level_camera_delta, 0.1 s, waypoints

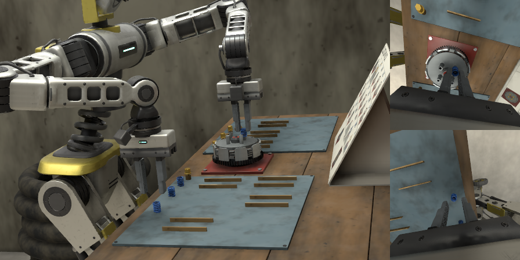R -132 415 1327, 0 100 0, -96 0 29, 32. L 88 376 1654, 0 100 0, 96 0 -28, 16. Base. Camera 471, -2 22 98, 99 10 0

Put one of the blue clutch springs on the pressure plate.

R500500501500499500500 L500510500500501500495 B500500500
